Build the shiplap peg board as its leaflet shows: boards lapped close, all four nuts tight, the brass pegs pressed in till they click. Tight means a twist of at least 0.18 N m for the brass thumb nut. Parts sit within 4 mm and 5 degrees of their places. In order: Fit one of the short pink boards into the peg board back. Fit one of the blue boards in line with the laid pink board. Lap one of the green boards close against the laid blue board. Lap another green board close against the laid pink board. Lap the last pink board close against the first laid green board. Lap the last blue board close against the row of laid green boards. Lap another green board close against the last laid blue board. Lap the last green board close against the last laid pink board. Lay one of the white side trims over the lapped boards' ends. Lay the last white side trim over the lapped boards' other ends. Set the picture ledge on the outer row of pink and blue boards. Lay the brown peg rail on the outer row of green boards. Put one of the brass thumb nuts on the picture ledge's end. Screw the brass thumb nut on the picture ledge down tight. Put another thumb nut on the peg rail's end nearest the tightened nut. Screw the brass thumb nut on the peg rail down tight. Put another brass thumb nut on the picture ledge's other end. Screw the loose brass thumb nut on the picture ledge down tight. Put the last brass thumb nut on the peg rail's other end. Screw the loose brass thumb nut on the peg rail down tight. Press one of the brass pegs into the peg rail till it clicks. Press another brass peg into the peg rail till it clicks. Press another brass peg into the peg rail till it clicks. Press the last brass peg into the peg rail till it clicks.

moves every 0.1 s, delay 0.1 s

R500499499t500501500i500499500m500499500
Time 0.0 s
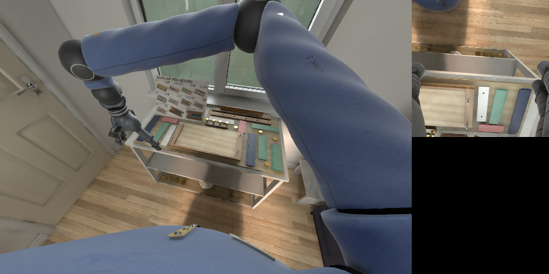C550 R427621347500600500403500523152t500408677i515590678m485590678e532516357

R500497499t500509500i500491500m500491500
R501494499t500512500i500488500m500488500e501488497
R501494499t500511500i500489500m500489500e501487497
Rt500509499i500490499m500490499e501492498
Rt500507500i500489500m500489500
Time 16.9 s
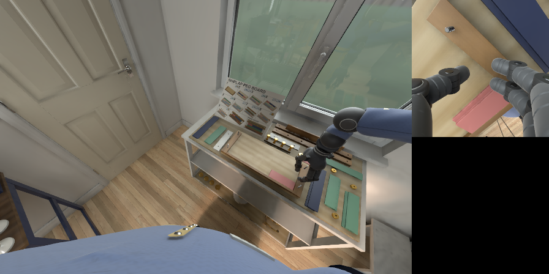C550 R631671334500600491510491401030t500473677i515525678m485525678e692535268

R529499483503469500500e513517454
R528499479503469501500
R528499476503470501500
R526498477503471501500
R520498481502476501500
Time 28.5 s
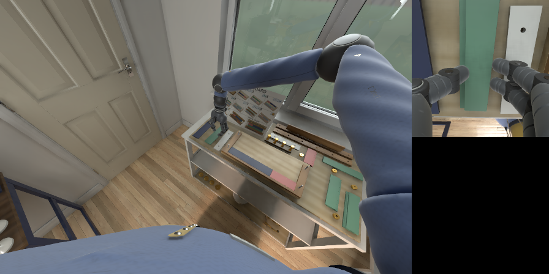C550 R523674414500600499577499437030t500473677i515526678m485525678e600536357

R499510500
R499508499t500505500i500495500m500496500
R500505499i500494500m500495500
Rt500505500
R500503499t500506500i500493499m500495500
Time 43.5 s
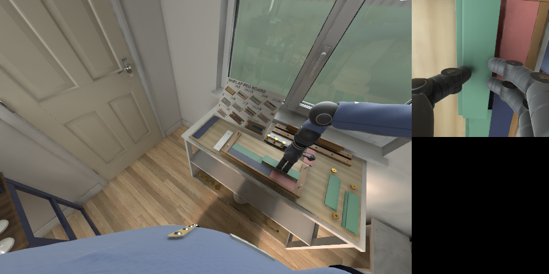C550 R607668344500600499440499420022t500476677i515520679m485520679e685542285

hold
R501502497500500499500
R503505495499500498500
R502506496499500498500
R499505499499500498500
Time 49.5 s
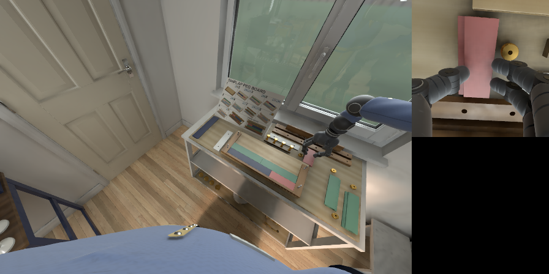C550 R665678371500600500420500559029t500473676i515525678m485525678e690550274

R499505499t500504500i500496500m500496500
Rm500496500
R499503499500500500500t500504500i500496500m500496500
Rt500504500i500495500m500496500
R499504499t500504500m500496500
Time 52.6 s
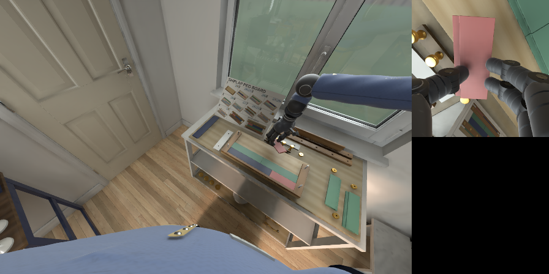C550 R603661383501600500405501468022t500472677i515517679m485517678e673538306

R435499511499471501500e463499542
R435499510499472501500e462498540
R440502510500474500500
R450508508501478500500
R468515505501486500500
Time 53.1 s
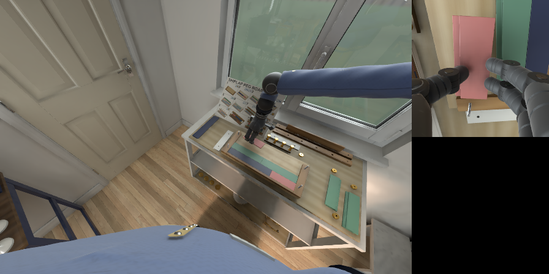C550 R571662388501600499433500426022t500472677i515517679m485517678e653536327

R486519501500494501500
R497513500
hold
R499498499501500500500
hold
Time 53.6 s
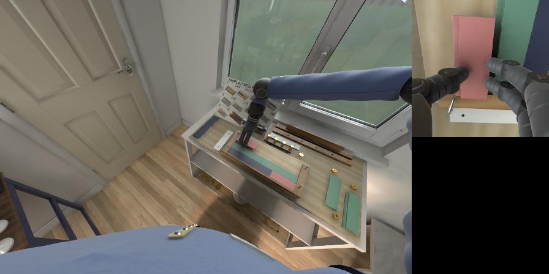C550 R566668389500600499440499420022t500472677i515517679m485517678e647541333

hold
hold
hold
R500499499
hold
R499499498
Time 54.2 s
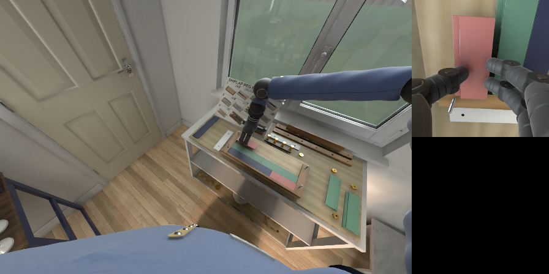C550 R566668389500600500440500420022t500472677i515517679m485517678e647541333

hold
R499499499
hold
R499501499
R499504499500501501500
R499507499
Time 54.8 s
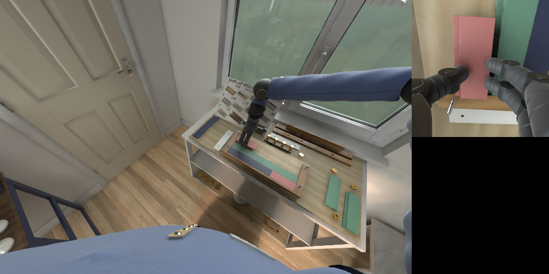C550 R566669389500600500440500420022t500472677i515517679m485517678e647541333

R500508499
R499507499
R499505500
R499502500t500511497i500493497m500493497
R499500499t500506498i500500498m500500499
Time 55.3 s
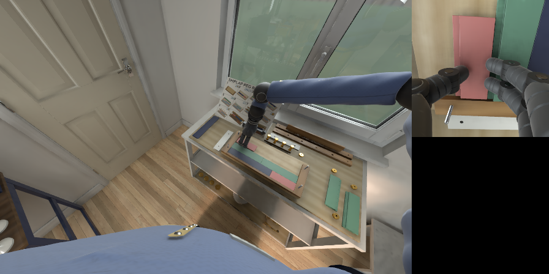C550 R566673389499600500439499420022t500472677i515517679m485517678e648544333

Rt500501499i500508499m500508499
Rt500499500i500510500m500510500
Rt500497500i500510500m500510500
Ri500506500m500506500
Rt500499500m500502500
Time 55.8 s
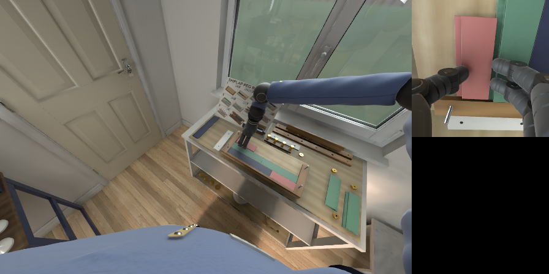C550 R566673389499600500439499420032t500472677i515526678m485527678e648544332

hold
R502500502497500502500
R508501506492500506500e501504500
R508501506489500508500
R503499502490500507500
R497499495493500505500
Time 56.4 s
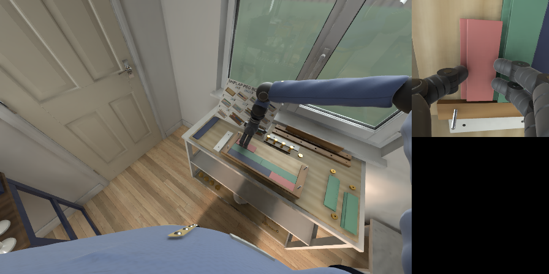C550 R568676391492599490440488421034t500471676i515528678m485528678e648548332

R494497492
R494498492
R495498494
R496499496
hold
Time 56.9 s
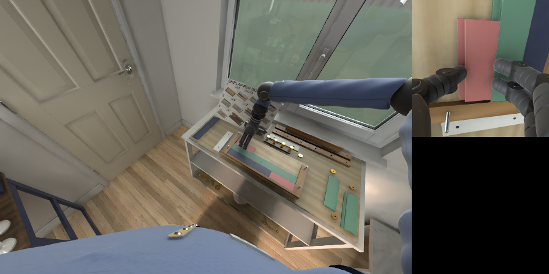C550 R567676388488598484441480422037t500468677i515528678m485528678e648549332

Rt500504499
Rt500505499
Rt500506499
R499497500500499500500
R501494503502499498500t500507498
R499489504503499498500t500503499m500499500
R494484504502496498500t500504499i500497500m500497500
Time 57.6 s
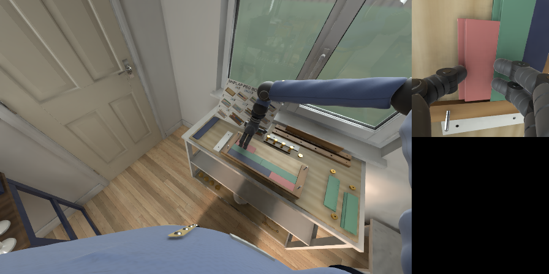C550 R567675388489598486441482421035t500471677i515528678m485528678e648548332

R482486506501490499500t500506499i500494499m500493499
R467492511502482499500t500500501i500498500m500499500
R456497514502475499500t500501500i500499500m500498500
R450498516503472498500t500497501i500501501m500502501e449490533
R449499518503471498500e445491532
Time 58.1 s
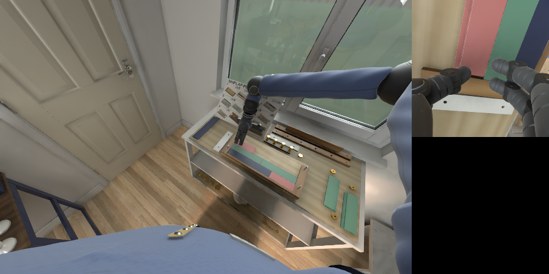C550 R555671393494599487462486409027t500475676i515525677m485524678e637544340

R450499520504470499500e446490528
R453498523504470500500m500501500
R456497527504470500500
R459499530503470500500
R462499534504470501500
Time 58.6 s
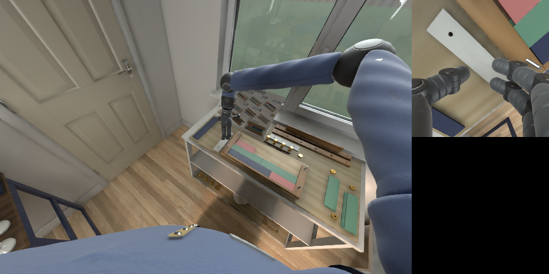C550 R531670405501600491515491401029t500473676i515525678m485525678e609538354

R464499538504470502500
R466498540504470502500
R469498540504472501500
R472498538504474501500
R478501530503479502500
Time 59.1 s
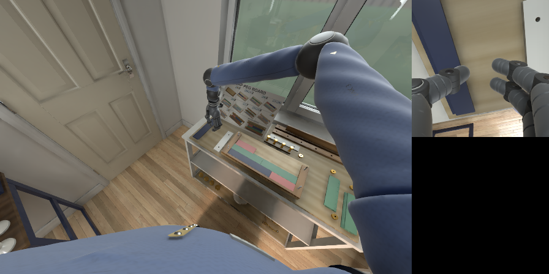C550 R513670425502600497564496423030t500473676i515525678m485525678e583536361

R486506519502486502500
R493508510502493501500
hold
R500500500501500500500
hold
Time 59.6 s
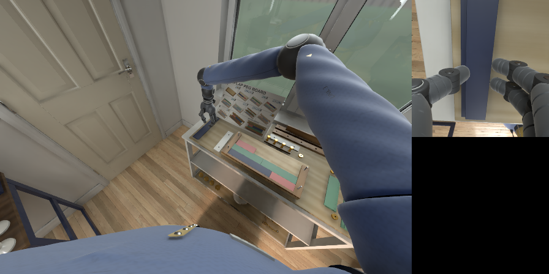C550 R506673435501600500580499440030t500473676i515525678m485525678e572537362

hold
R499506499
R499512498
R499515498
R499513499500500500500
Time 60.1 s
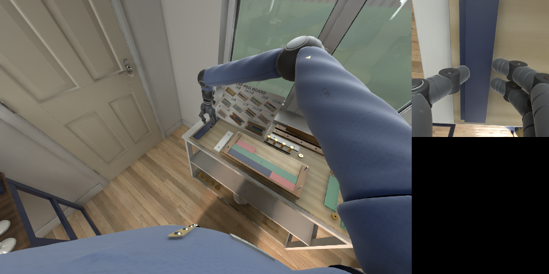C550 R506676435501600500580499440030t500473676i515525678m485525678e572539363

R499511499
R499509499t500504500i500496500m500495500e494508501
R499505499t500505500i500495500
Ri500495500m500495500
Rt500504500i500494499m500494499
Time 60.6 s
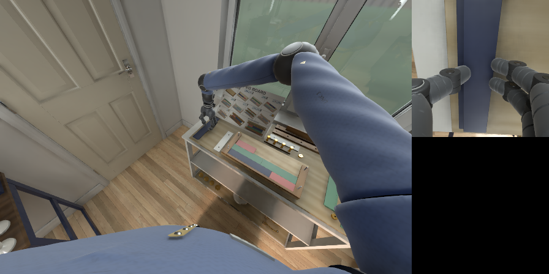C550 R506681435500600500580500440026t500475676i515524678m485524678e571542363

R499504499t500500501i500494499m500494499
Rt500500499i500494500m500494500
Ri500494500m500494500
R499503499t500501500i500494500m500494500
R498502500t500501500i500493499m500493499
R498502500t500501500i500493499m500493499
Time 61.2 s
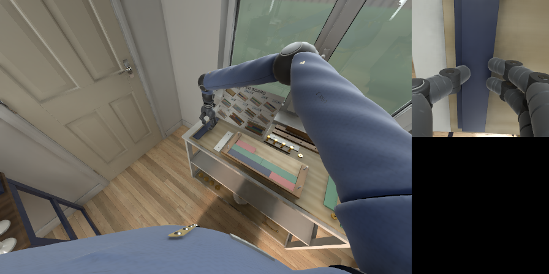C550 R506681435501600499580499440023t500474677i515520679m485520679e571542363

R498501499t500500499i500493499m500492499
R498498499t500504499i500496499m500496499
R498496499t500508498i500494498m500494498
R498495499t500513496i500493496m500493496
Rt500513496i500492496m500492496
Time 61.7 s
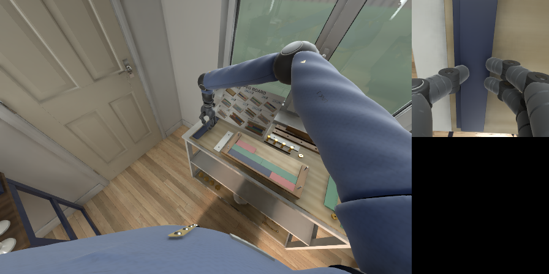C550 R506680435501600500580499440022t500472677i515517679m485517679e571542363

hold
hold
R500487499
R502474497500501500500
R510460491500505500500
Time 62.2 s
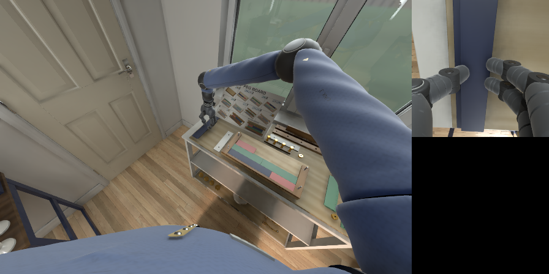C550 R506676434500600500580500440022t500473677i515517678m485517678e572540362

R520456483500509500500
R535466473500515500500
R546482465499520500500
R552493461499523500500e564497483
R553497460499524500500e563499480
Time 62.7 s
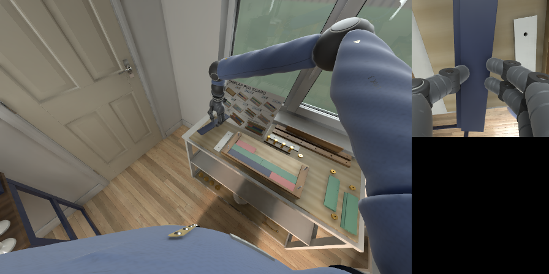C550 R522661422500600501563500422022t500473677i515517678m485517678e593528358

R552499459499524500500e560502478
R551500458498523500500
R552499458499523500500
R552499459499523500500
R552500459499523500500e554505467
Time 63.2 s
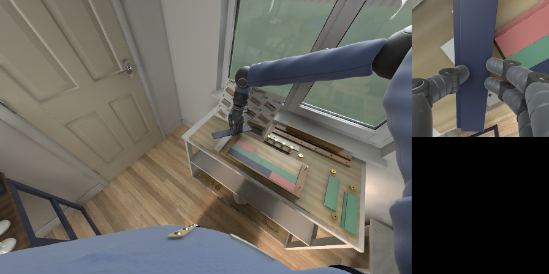C550 R550661401500600501524501403022t500473677i515517678m485517678e626528345

R551500460499523500500e551504465
R551499460499523500500e551504461
R552499459499523500500e548505459
R552499459499523499500e546505457
R551498459499523499500e546505453
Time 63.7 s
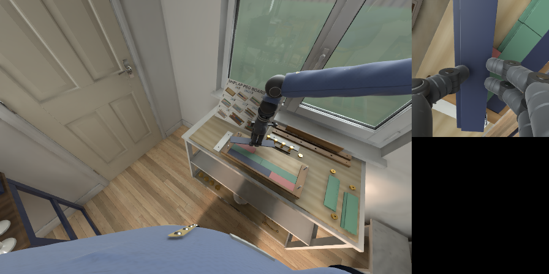C550 R577661380500600501482501402022t500473677i515517678m485517678e654530325

R551499460499523500500e545506449
R550500461499523500500e540506449
R545508465499520500500e532510455
R536516471499517499500
R522521481499510499500
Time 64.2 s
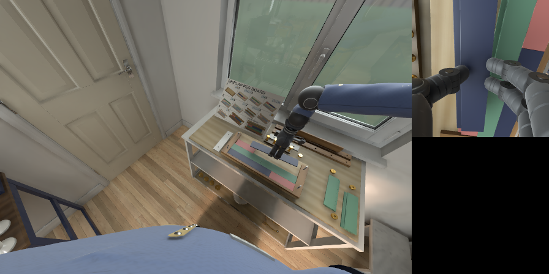C550 R603663361500600500446500416022t500473677i515517678m485517678e676532300

R509521492499504499500
R501514498
hold
R499498499501500500500
hold
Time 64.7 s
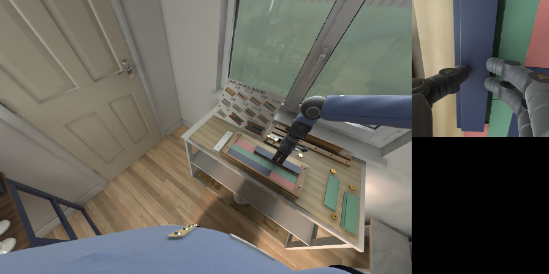C550 R607671358500600499440500420022t500473677i515517678m485517678e679538295

R499498499
hold
hold
R498498500
R497498500
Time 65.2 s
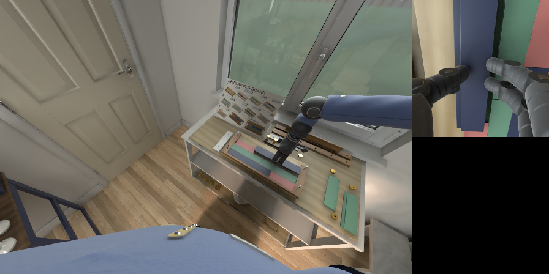C550 R607671358500600500440500420022t500473677i515517678m485517678e680538295

hold
hold
hold
R502500497500500498500
R504502494500500497500
R503504495499500497500
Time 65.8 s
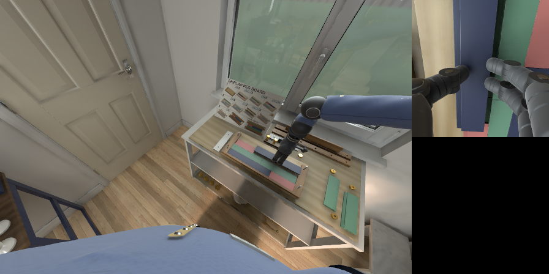C550 R607671357502600500440501420022t500473677i515517678m485517678e679538295

R500505498
R495504502
R493502504
R494500503
R497500501501500501500
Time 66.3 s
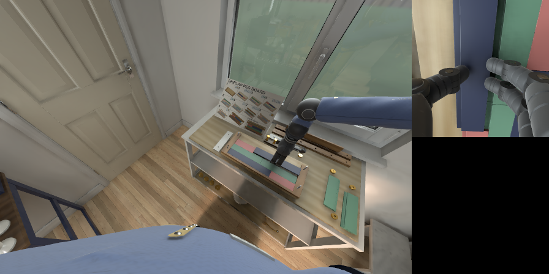C550 R606674358504600499440501420022t500473677i515517678m485517678e678539298

R499502499502500502500
R500504499502500502500
Rt500509497i500496498m500496498
Rt500503498i500504499m500504499
Rt500499500i500509500m500509500
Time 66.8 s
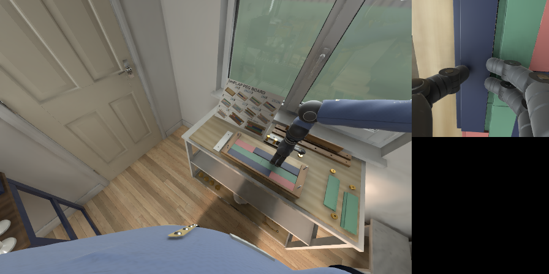C550 R606676358501600501440501420022t500473677i515518678m485518678e679541296

Rt500497500i500510500m500510500
hold
Rt500498500i500503500m500503500
R499499499i500502500m500502500
R500500500499500501500
